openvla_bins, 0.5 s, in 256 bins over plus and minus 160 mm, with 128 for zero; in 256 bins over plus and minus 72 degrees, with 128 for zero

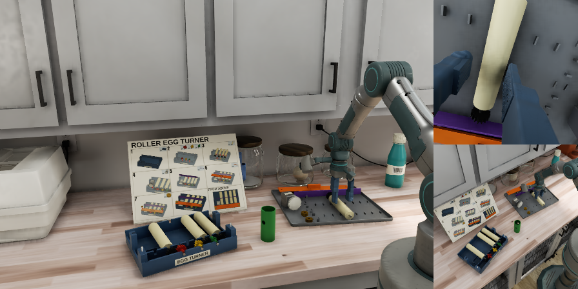R 491 227 1410, 2 97 26, -100 4 -7, 44. Base. Camera 648, -2 -96 -26

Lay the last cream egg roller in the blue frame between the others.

126 128 127 128 128 128 125 128 128 128
